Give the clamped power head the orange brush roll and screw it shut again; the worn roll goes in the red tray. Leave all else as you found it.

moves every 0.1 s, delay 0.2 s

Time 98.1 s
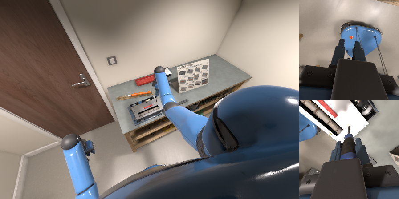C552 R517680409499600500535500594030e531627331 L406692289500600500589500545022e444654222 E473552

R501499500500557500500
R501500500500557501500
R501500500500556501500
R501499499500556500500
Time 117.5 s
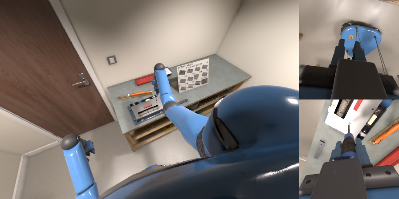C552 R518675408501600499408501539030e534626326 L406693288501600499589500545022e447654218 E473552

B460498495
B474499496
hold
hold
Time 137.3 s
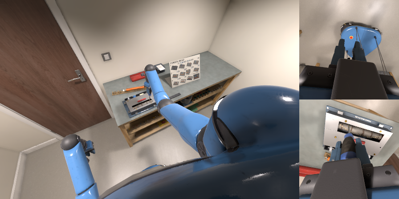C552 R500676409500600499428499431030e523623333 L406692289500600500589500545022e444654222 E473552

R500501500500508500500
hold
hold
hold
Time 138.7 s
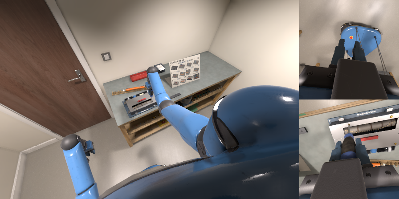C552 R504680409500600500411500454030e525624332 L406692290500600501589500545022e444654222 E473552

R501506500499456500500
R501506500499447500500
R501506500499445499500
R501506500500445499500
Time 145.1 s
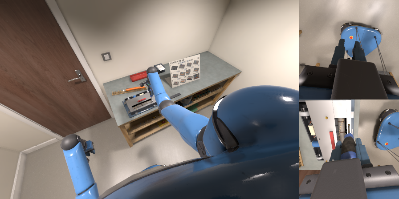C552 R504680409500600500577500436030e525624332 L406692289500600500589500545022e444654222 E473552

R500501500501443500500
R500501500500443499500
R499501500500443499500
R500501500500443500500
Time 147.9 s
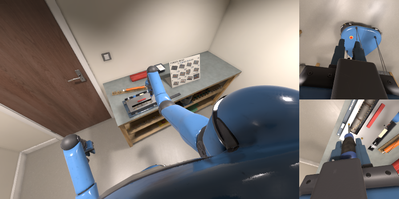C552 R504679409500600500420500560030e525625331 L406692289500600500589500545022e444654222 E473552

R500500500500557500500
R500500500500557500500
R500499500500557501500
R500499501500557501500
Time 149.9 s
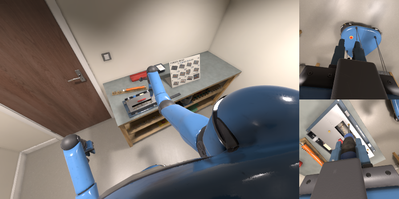C552 R504680409500600499498499400030e525624332 L406692289500600500589500545022e444654222 E473552

R500501500500445499500
R500501500500443500500
R500501500500443500500
R500501500500443500500
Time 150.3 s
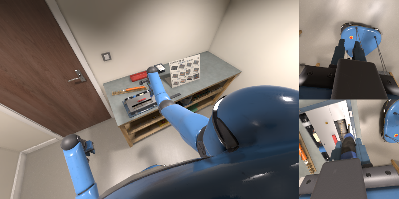C552 R504680409500600500561500421030e525625332 L406692289500600500589500545022e444654222 E473552

R500501500500443500500
R500501500500443499500
R500501500500443499500
R500501500500443500500
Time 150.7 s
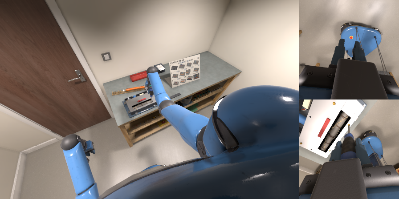C552 R504680409500600500600500495030e525625332 L406692289500600500589500545022e444654222 E473552

R500501500500443500500
R500501499500443500500
R500501499500443500500
R500501499500443499500
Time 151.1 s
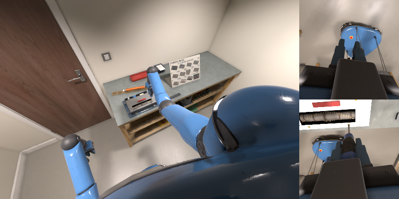C552 R504680409500600500568500573030e525625332 L406692289500600500589500545022e444654222 E473552

R500502499500443499500
R500502499500443500500
R500502499500443500500
R500502499500443500500
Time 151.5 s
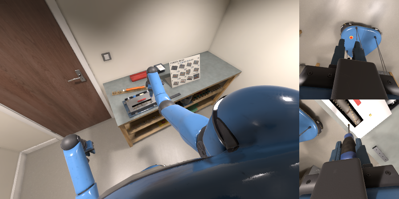C552 R504680409500600500488500599030e525625332 L406692289500600500589500545022e444654222 E473552

R501502500500443500500
R501502500500443500500
R501502499500443499500
R501502499500447499500
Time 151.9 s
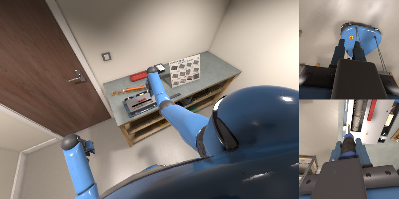C552 R504680409499600500416500555030e525625332 L406692289500600500589500545022e444654222 E473552

R501502500500468500500
R501502500500489500500
hold
hold
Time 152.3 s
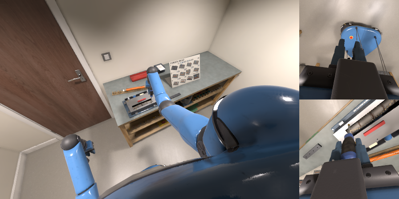C552 R504680409500600500400500497030e525625332 L406692289500600500589500545022e444654222 E473552

R500497500
R500494500500504500500
R500494500500523500500
R500497500500543500500
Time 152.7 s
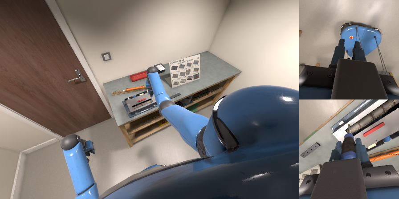C552 R504679408500600500400500496030e525625331 L406692289500600500589500545022e444654222 E473552

R500499499500551500500
R500499500500552500500
R499499500500552500500
R499499500500552500500
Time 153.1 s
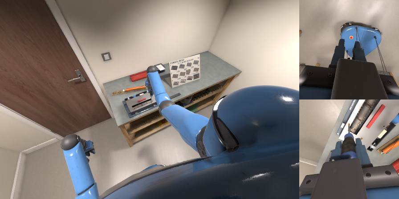C552 R504679408500600500417500556030e525625331 L406692289500600500589500545022e444654222 E473552

R500500500500552500500
R500500500500553501500
R500499500500553501500
R500499500500552500500
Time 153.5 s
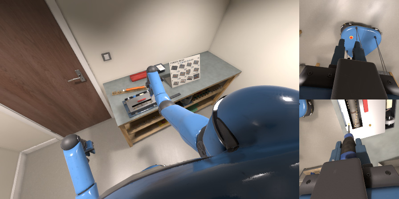C552 R504679408500600500482500598030e525625331 L406692289500600500589500545022e444654222 E473552

R501499500500552500500
R500499501500552500500
R500499500500553500500
R500499500500553501500
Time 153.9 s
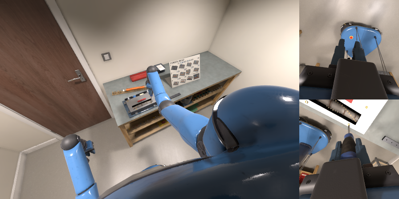C552 R504678409500600501559500581030e525625332 L406692289500600500589500545022e444654222 E473552

R501500500500552501500
R501500500500549500500
R501503500500531500500
R500506500500507500500
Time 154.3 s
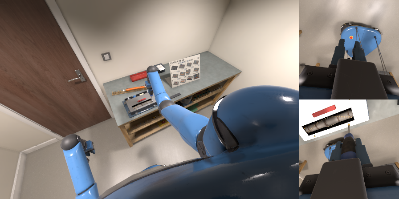C552 R504679409500600500599500515030e525624332 L406692289500600500589500545022e444654222 E473552

R500505500500479500500
R500502499500457500500
R500501499500448500500
R500501499500446500500
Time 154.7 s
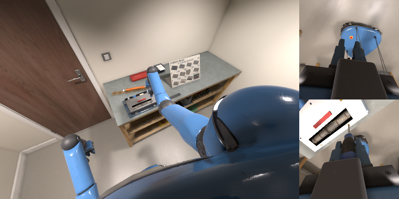C552 R504680409500600500598500520030e525624332 L406692289500600500589500545022e444654222 E473552

R500501500500446500500
R500501499500447500500
R500501499500447499500
R500501499500446499500
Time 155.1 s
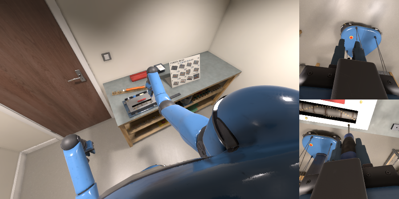C552 R504680409499600500552500585030e525625332 L406692289500600500589500545022e444654222 E473552

R500501499500446499500
R500501499500447500500
R501501499500447500500
R501502500500446500500
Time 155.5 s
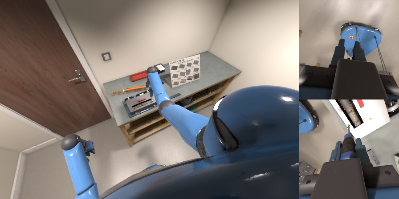C552 R504680409500600500473500596030e525625331 L406692289500600500589500545022e444654222 E473552

R501502500500446499500
R501502499500450499500
R500502500500469500500
R500502500
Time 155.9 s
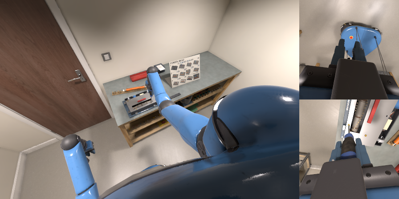C552 R504680409500600500412500547030e525625332 L406692290500600501589500545022e444654222 E473552

hold
hold
R500491500500502500500
R499482499500507500500
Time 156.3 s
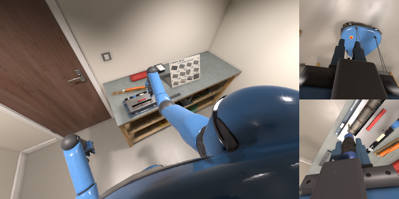C552 R504680409500600500405500530030e525625332 L406692289500600500589500545022e444654222 E473552

R494485498500525500500
R490494496500543500500
R488498495499551500500
R488499495499552500500
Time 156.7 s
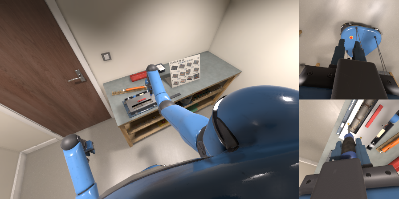C552 R502675408500600500416500554030e524625331 L406692289500600500589500545022e444654222 E473552

R488499496500553500500
R488499496500554500500
R488500495500554500500
R488500495500553500500
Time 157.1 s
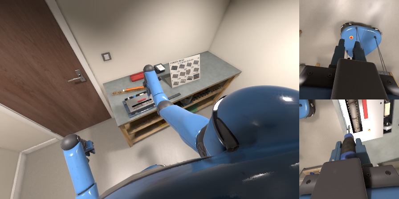C552 R497675406500600500481500598030e521625330 L406692289500600500589500545022e444654222 E473552

R488499494500553500500
R488499494499554500500
R489500494499554500500
R489499495500554500500
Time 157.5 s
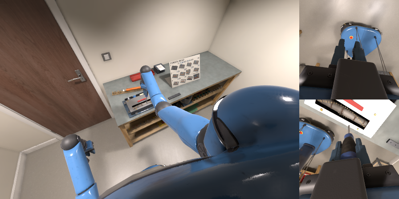C552 R491675404500600500559500581030e519625329 L406692289500600500589500545022e444654222 E473552

R488499494500554500500
R488499494500554500500
R489500494500554500500
R489500494500553500500
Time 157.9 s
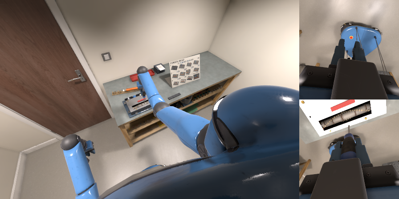C552 R486675401500600499599500512030e517625328 L406692289500600500589500545022e444654222 E473552

R489499494500553500500
R489499494500554500500
R489500493500554500500
R489500493500554500500
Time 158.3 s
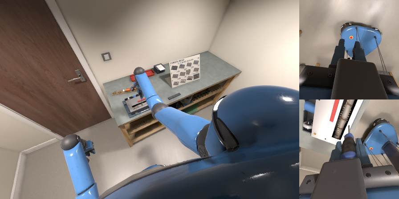C552 R481675399500600499577499436030e514626327 L406692289500600500589500545022e444654222 E473552

R489499493500554500500
R489499493500554500500
R489499493500553500500
R489499494500552500500
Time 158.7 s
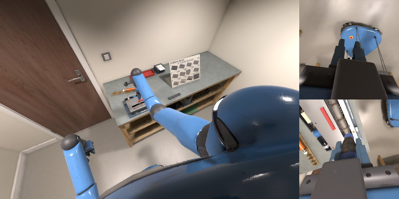C552 R477675396500600499505499400030e512626325 L406692289500600500589500545022e444654222 E473552

R491502494500547500500
R493505495501538500500
R496504497501522500500
R499501499500508500500
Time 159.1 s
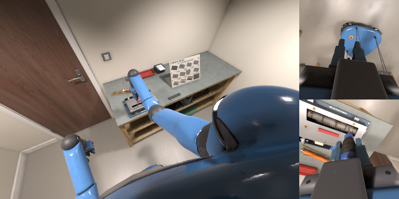C552 R472676393500600499436500423030e511627324 L406692289500600500589500545022e444654222 E473552

hold
hold
R494504495
R490508491
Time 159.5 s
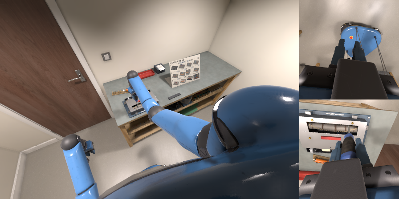C552 R471677393500600500426500432030e510627323 L406692289500600500589500545022e444654222 E473552

R493509493
R497507497
R500505499
R500503500500496500500
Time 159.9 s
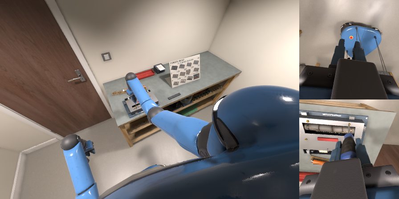C552 R469680390500600500427500432030e510628322 L406692289500600500589500545022e444654222 E473552

R501502501500477500500
R501502501500456500500
R501502501500447500500
R500502501500445500500
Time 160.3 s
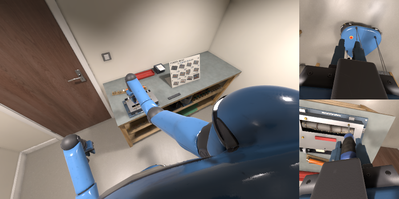C552 R468681391500600500445500417030e509627323 L406692290500600501589500545022e444654222 E473552

R500502501500444500500
R500503500500444500500
R500502500500445500500
R500502500500445500500
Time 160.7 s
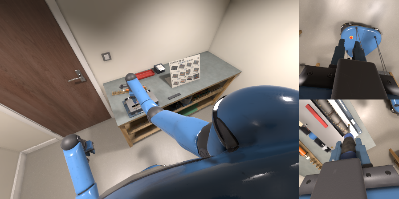C552 R469681391501600500525499403030e509627323 L406692289500600500589500545022e444654222 E473552

R500502501500445500500
R500502501500445500500
R500502500500445500500
R500502500500445500500
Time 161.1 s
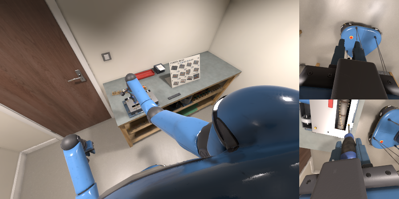C552 R468681391501600500588499453030e509627323 L406692290500600501589500545022e444654222 E473552

R500502500500445500500
R500502500500445500500
R500502500501446500500
R500502500501445500500
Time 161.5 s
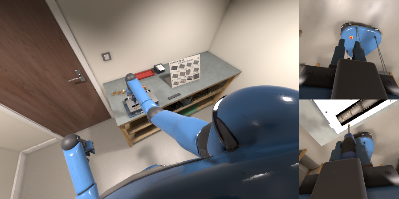C552 R468681391500600500594500535030e509627322 L406692289500600500589500545022e444654222 E473552

R500502500500445500500
R500502500500445500500
R500502500500445500500
R500502500500445500500
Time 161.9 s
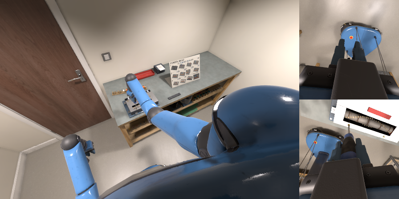C552 R468681391500600500538500593030e509628322 L406692290500600501589500545022e444654222 E473552

R500502500500445500500
R500502500500445500500
R500502500500446500500
R501502499500445501500
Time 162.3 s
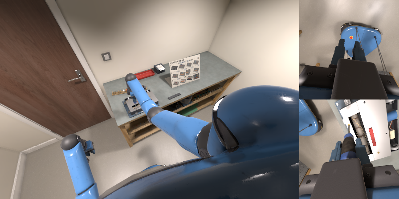C552 R468681391500600500456500590030e509627322 L406692290500600500589500545022e444654222 E473552

R501502499500445501500
R500502500500445500500
R500502500500445500500
R501502500500449500500
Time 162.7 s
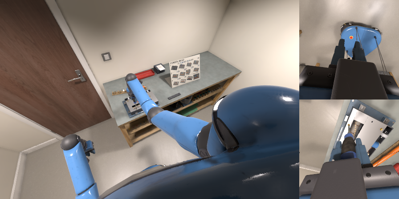C552 R468681390500600500404500528030e509627322 L406692289500600500589500545022e444654222 E473552

R501502500500468500500
R500502500500489500500
hold
hold
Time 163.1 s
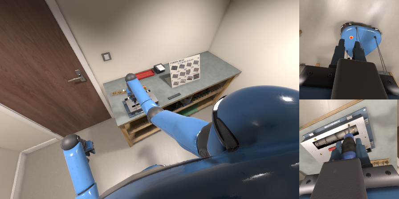C552 R468681390500600499405500470030e509627322 L406692289500600500589500545022e444654222 E473552

R501498500
R500494500500504501500
R500494500500524500500
R500497500500546500500
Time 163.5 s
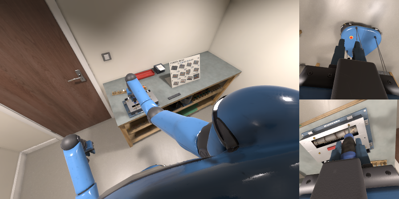C552 R468680390500600499405500470030e510628322 L406692289500600500589500545022e444654222 E473552

R500499499500555500500
R500499499500556500500
R499499500500557500500
R499499501500557500500
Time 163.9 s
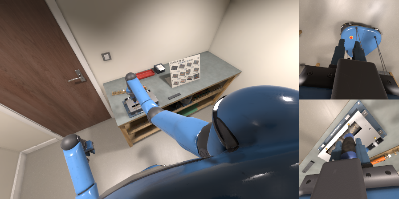C552 R468679390500600500407500536030e509628322 L406692289500600500589500545022e444654222 E473552

R500499501500557500500
R500500500500557500500
R500500500500557500500
R500499500500557500500
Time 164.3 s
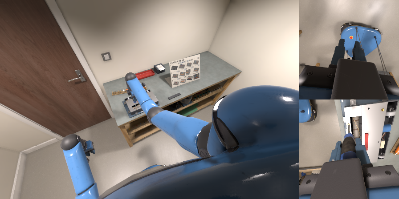C552 R468679390500600500468500595030e509627322 L406692289500600500589500545022e444654222 E473552

R501499500500557501500
R501499500500557501500
R501500500500556500500
R500499500500556500500
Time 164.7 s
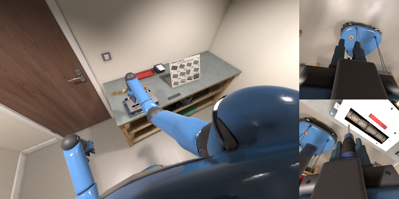C552 R468679391500600501552500586030e509628322 L406692289500600500589500545022e444654222 E473552

R500499500500557500500
R501499500500557500500
R501500500500557501500
R501500500500557501500
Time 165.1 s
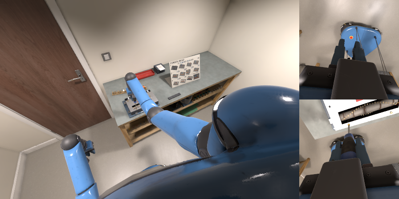C552 R468679391501600500599499516030e509627322 L406692289500600500589500545022e444654222 E473552

R501499499500557500500
R500499499500557500500
R500499499500557500500
R500500499500553500500
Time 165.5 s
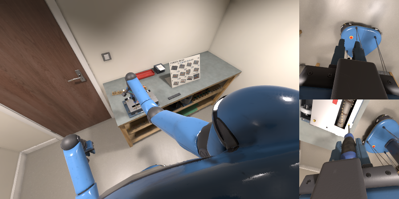C552 R469679391501600500576500435030e509627322 L406692289500600500589500545022e444654222 E473552

R500504500500532500500
R500507500500507500500
R500504500500478500500
R500501500500455500500
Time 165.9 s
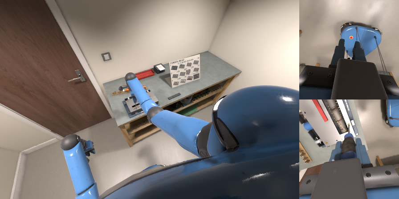C552 R469680391501600499526499403030e509627322 L406692289500600500589500545022e444654222 E473552

R500501500500445500500
R500501500500443500500
R500501500500443500500
R500501500500443500500
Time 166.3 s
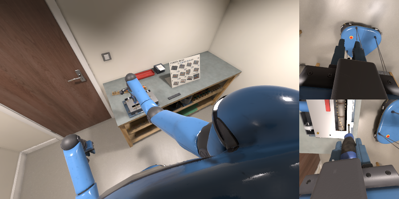C552 R468681391501600500580499440030e509627322 L406692289500600500589500545022e444654222 E473552

R500501500500443500500
R500501500500443500500
R500501500500443500500
R500501500500444500500
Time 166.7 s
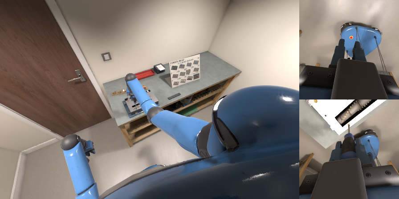C552 R468681391500600500597500523030e509627322 L406692289500600500589500545022e444654222 E473552

R500502500500443500500
R500502500501443500500
R500502499501443500500
R500502500500443500500
